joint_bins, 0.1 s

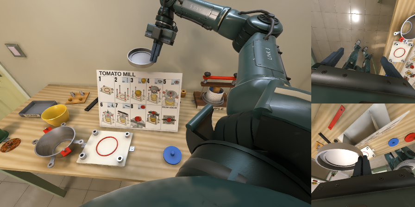R joints 128 69 -115 78 -59 96 -97, 461 -419 337, 6 36 -93, -95 -27 -16, 3. L joints 145 58 -124 125 -59 88 -92, 334 236 318, -1 0 -100, 50 -87 0, 110. Torso joints 491. Base. Head -45 42. Camera 88 -59 546, 52 -52 -67, -71 -71 0

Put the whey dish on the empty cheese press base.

138 129 119 141 128 125 132 1 128 128 128 128 128 128 128 255 128 128 128 128 128 128
